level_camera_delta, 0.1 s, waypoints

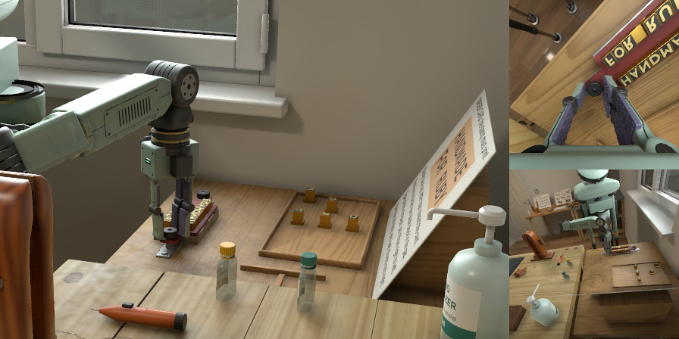R -123 541 1338, 0 100 0, 82 0 58, 30. Base. Camera 585, 1 31 95, 100 -4 0

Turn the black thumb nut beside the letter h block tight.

R501500501500438500500 B500500500
